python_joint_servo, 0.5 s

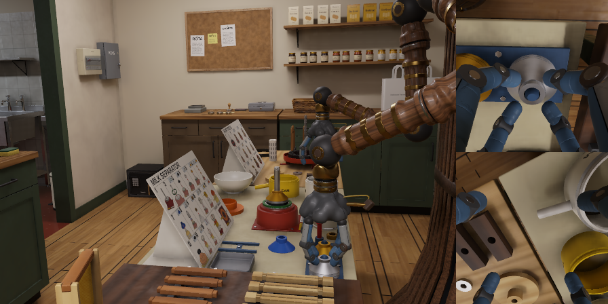R joints 51 -15 -26 125 -7 -112 -49, 399 -349 920, -1 0 -100, 93 36 -1, 148, tips 0 -84 179, 84 0 179, 0 84 179, -83 0 179. L joints 98 67 -132 109 51 -63 -14, 383 493 840, 0 0 -100, -73 69 0, 46, tips 0 33 179, 32 0 179, 0 -33 179, -32 0 179. Torso joints 553. Base. Camera 382 1612 1337, 22 -96 -19, -98 -22 -3
right.servo_j([0.882, -0.258, -0.454, 2.184, -0.124, -1.954, -0.852])
right.gripper.move(0.148)
right.move_thumb(0.000, -0.084, 0.179)
right.move_index(0.084, 0.000, 0.179)
right.move_middle(0.000, 0.084, 0.179)
right.move_ring(-0.083, 0.000, 0.179)
left.servo_j([1.707, 1.174, -2.295, 1.910, 0.885, -1.104, -0.236])
left.gripper.move(0.046)
left.move_thumb(0.000, 0.033, 0.179)
left.move_index(0.032, 0.000, 0.179)
left.move_middle(0.000, -0.033, 0.179)
left.move_ring(-0.032, 0.000, 0.179)
torso.move(0.553)
base.move(0.000, 0.000, 0.000)

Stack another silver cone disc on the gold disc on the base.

right.gripper.move(0.149)
right.move_ring(-0.084, 0.000, 0.179)
left.servo_j([1.708, 1.174, -2.296, 1.911, 0.883, -1.104, -0.234])
left.gripper.move(0.032)
left.move_thumb(0.000, 0.025, 0.179)
left.move_index(0.026, 0.000, 0.179)
left.move_middle(0.000, -0.025, 0.179)
left.move_ring(-0.027, 0.000, 0.179)
